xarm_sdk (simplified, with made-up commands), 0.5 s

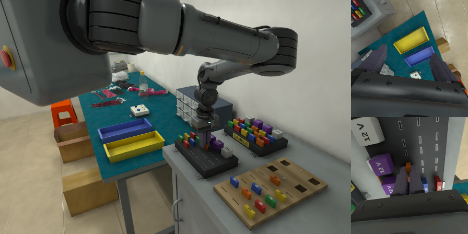R 427 -184 59, 0 0 -100, -91 42 0, 9. L 320 184 416, 0 0 -100, -42 91 0, 94. Base. Camera -226 -577 550, 69 57 -44, 62 -78 -3
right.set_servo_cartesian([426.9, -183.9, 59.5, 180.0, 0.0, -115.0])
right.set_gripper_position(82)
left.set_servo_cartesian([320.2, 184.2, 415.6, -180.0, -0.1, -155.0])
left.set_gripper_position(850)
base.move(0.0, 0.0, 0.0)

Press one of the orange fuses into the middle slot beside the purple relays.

right.set_servo_cartesian([426.9, -183.8, 61.3, 179.9, -0.1, -115.0])
right.set_gripper_position(218)
left.set_servo_cartesian([320.3, 184.4, 415.3, -179.9, 0.0, -154.9])
base.move(-0.1, 0.1, 0.0)
